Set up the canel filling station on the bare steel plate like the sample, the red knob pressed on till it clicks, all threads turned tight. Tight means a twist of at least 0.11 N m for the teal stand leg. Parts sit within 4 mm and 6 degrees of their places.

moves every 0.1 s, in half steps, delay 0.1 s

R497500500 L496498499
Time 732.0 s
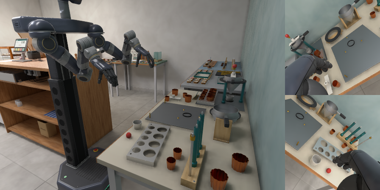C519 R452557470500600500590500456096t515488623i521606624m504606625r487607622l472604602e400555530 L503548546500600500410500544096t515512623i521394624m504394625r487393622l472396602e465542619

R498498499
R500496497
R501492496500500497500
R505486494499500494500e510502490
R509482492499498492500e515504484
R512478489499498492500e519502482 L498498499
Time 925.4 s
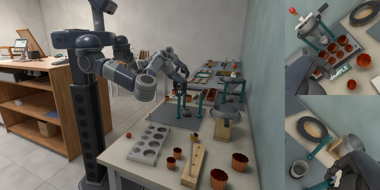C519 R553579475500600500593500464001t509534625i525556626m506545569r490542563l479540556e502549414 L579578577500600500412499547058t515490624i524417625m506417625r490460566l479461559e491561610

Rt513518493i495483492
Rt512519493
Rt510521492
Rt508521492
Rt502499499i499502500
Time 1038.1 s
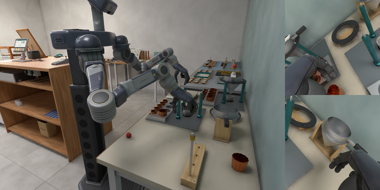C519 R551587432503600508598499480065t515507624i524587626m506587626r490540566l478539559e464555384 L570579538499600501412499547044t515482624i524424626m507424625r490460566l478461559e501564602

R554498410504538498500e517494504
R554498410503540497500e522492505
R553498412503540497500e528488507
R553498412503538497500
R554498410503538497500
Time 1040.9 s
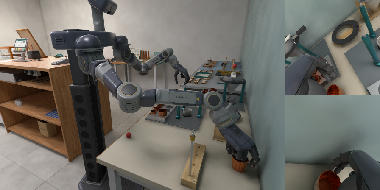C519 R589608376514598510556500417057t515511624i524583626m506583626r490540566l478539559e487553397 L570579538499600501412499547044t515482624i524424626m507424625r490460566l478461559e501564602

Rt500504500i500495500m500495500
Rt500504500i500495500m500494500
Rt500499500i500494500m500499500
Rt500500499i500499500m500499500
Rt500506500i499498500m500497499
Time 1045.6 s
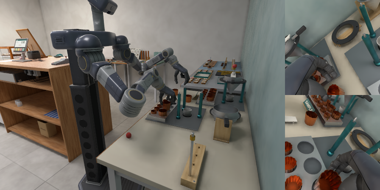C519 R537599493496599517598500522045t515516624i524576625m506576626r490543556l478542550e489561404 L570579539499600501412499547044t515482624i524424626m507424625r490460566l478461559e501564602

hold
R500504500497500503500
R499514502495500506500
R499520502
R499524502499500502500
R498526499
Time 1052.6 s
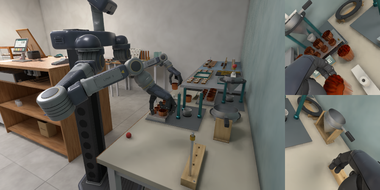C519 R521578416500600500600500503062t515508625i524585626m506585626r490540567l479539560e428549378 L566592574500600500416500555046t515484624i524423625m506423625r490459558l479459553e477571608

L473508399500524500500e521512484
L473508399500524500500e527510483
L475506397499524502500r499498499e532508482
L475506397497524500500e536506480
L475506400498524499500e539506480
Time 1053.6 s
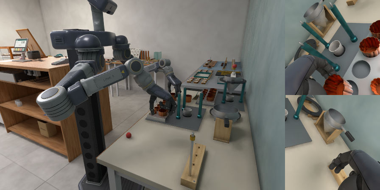C519 R521578416500600500600500503062t515508625i524585626m506585626r490540567l479539560e428549378 L553597523500600500446500584046t515484624i524423625m506423625r490457556l478458551e492575598

L499504502
hold
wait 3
L497498503
hold
hold
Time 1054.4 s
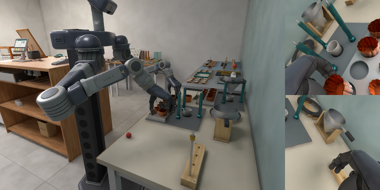C519 R521578416500600500600500503062t515508625i524585626m506585626r490540567l479539560e428549378 L553599523500600500446500584046t515484624i524423625m506423625r490457556l478458551e491577597

hold
L500506500503502503500
L500516500505504504500
L499522502502504504500
L497526500
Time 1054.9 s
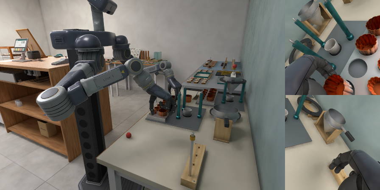C519 R521578416500600500600500503062t515508625i524585626m506585626r490540567l479539560e428549378 L553602523498600502447497585046t515484624i524423625m506423625r490457556l478458551e492576597

L497526500
L499522502501500498500t500490499i500505500m500505499
L499512502t500497500i500502500m500502500
Lt500501500i500499500m500499500
Lt500502500i500498500m500498500
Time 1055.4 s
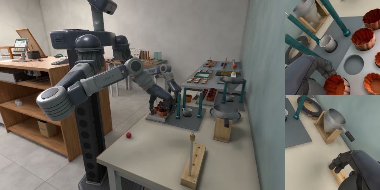C519 R520578416500600500600500503062t515508625i524585626m506585626r490540567l479539560e428549378 L553607523498600502448497585047t515485624i524423625m506423625r490457556l478458551e489579596

Lt500503500i500496500m500496500
Lt500504500i500495500m500495500
Lt500505500i500495500m500494500r500502504l500501504
Lt500503500r500501504l500501503
Lr500502507l501502506
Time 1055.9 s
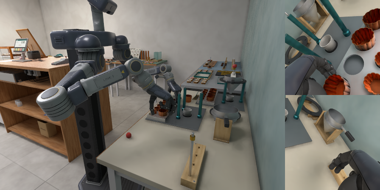C519 R521578416500600500600500503062t515508625i524585626m506585626r490540567l479539560e428549378 L553607523498600502448497585059t515490624i524417625m506416625r490458558l478459553e489579596

Ll501501503
Lr500500503l500500503
Lr500500502l500500502
Lr500500502
Lr500500502
Ll501500501
L497496500r500500501
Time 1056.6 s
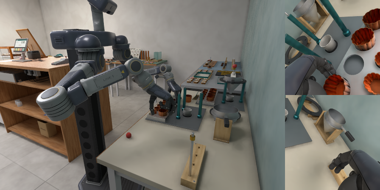C519 R521578416500600500600500503062t515508625i524585626m506585626r490540567l479539560e428549378 L553607523498600502448497585061t515491624i524416625m506415625r490459565l478461559e489579596

L499482502
L499464502
L505446504e531472512
L514436508500498500500t500503500i500497500m500498500e539462516
L531436522500490500500
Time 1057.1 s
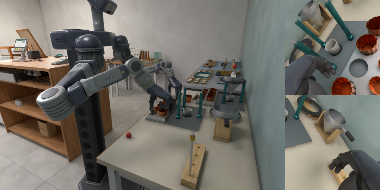C519 R520578416500600500600500503062t515508625i524585626m506585626r490540567l479539560e428549378 L554598523498600502448497585061t515491624i524416625m506415625r490459566l479461559e493575597

L550446537500480500500m500498500
L565480550498468499500
L572516558498458499500
L573532562498452499500
L572534561500452497500e498506496
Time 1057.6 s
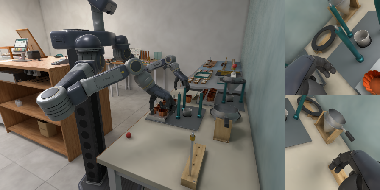C519 R521578416500600500600500503062t515508625i524585626m506585626r490540567l479539560e428549378 L571593535498600501426498567066t515494624i524413625m506413625r490459566l479461559e499570599

L567532557500458497500e504504495
L559526548500464497500e506504492
L544520535501472496500e506502492
L528514525501480496500
L513506513
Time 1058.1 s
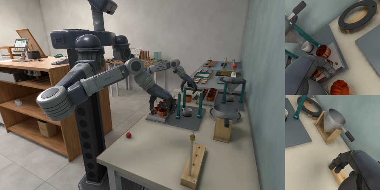C519 R521578416500600500600500503062t515508625i524585626m506585626r490540567l479539560e428549378 L587600548499600500408499539066t515494624i524413625m506413625r490459566l479461559e499571597

hold
L497498500500500500500
hold
L497502500
L498516499
L497532500t500495500i500504500m500504500
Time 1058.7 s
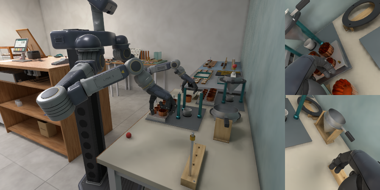C519 R521578416500600500600500503062t515508625i524585626m506585626r490540567l479539560e428549378 L588601548500600500407500536066t515494624i524413625m506413625r490459566l479461559e499571597

L496540499t500494500i500505500m500505500
L497536500t500494500i500505500m500505500
L497522500501498498500t500495500i500505500m500505500
Lt500496500i500505500m500505500
L497498500500500500500t500496500i500505500m500505500
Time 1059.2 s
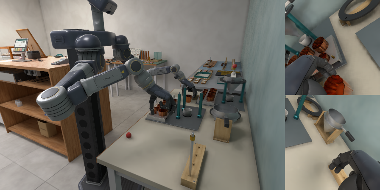C519 R521578416500600500600500503062t515508625i524585626m506585626r490540567l479539560e428549378 L588609548500600500407500536052t515487624i524420625m506420625r490459566l479461559e497575595

L497498500t500496500i500505500m500505500
Lt500501500i500501500m500501500
Lt500495500i499502500m500502500r500500499
Lt501489499i499504500m500504499r500500497l500500498
Lt501486498i499505499m500505498
L499496502i500506499m500506498r500500497l501500497
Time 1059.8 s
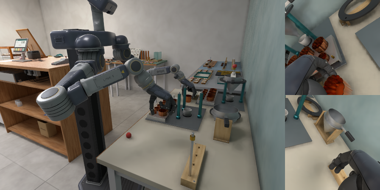C519 R521578416500600500600500503062t515508625i524585626m506585626r490540567l479539560e428549378 L588609548500600500407500536047t515485624i524423626m506423626r490459564l479460558e497575595

L497482500t500486498i500508499m500508498r500500497
L497462497t500487498l501499498
L494438488r500500497l500500498e523474513
L488422477i499507499l500500498e528468513
L467426458500496500500e522478505
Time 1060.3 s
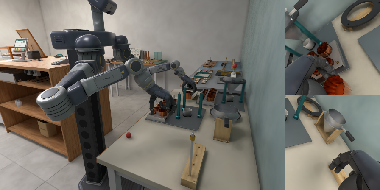C519 R521578416500600500600500503062t515508625i524585626m506585626r490540567l479539560e428549378 L587600547500600500407500536046t515484624i524424626m506423625r490460560l479460555e499572596

L447440445500492500500t501486498r500499497l500499498e515490497
L432458435500488500500e512502489
L424472431500486500500e512510482
L422480432500486500500r500499499l500499499e517510475
L423480430499486502500e527506470
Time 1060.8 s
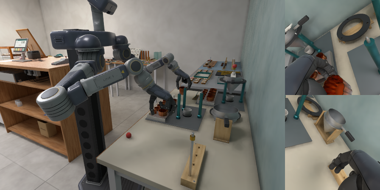C519 R520578416500600500600500503062t515508625i524585626m506585626r490540567l479539560e428549378 L570587530501600500404501527046t515484624i524424626m506423625r490459557l478459552e503571595

L423480430499486502500e536500462
L423484430502486501500r499499499l500500499e542500454
L425500434502486501500e535508446
L432524440499488502500e518516453
L456552462e489526476
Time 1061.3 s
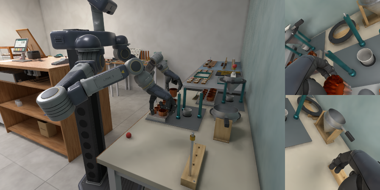C519 R521578416500600500600500503062t515508625i524585626m506585626r490540567l479539560e428549378 L550585512500600500401500514046t515484624i524424626m506423625r490457556l478458551e511572584

L480568484500498500500e466532498
L493560497e465526508
L497542503e475514508
L499520502
L499504502
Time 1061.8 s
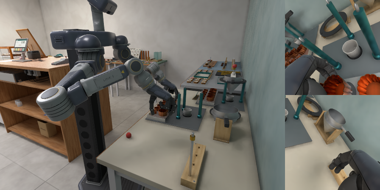C519 R521578416500600500600500503062t515508625i524585626m506585626r490540567l479539560e428549378 L545599508500600500401500511046t515484624i524424625m506423625r489457556l478458551e505579582

hold
hold
L499504502496498502500
L500510503492496504500
L499518504493496505500
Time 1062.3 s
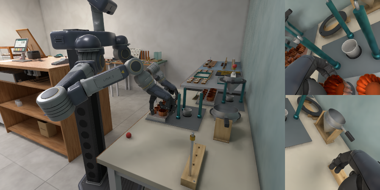C519 R521578416500600500600500503062t515508625i524585626m506585626r490540567l479539560e428549378 L546600508499600498401499511046t515484624i524424625m506423625r489457556l478458551e504579582

L497524503495498503500
L499528502
L499526502t502490499i499505499m500505499
L497516500t501496500i500502500m500502500
Lt500501500i500499500m500499500
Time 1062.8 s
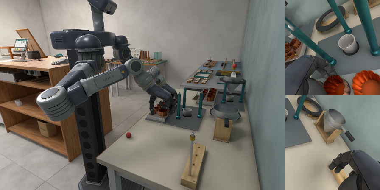C519 R520578416500600500600500503062t515508625i524585626m506585626r490540567l479539560e428549378 L546607508497600495400497509046t516484624i524424625m506423625r489457556l478458551e498583584

Lt499502500i500498500m500498500
Lt499503500i500497500m500496500
Lt500504500i500496500m500496500
Lt500505500i500493500m500494500r500500503l501501504
Lt500503500r500501504l500501503
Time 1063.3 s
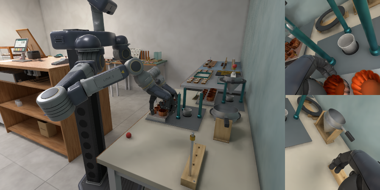C519 R521578416500600500600500503062t515508625i524585626m506585626r490540567l479539560e428549378 L545607508497600495400498509055t515489624i524419626m506419625r489457556l478459551e498583584

Lr501502507l501502506
Lr500501504l500500503
Li499500500r500499503l500499503
Lr500500502l500500502
Lr500500502
hold
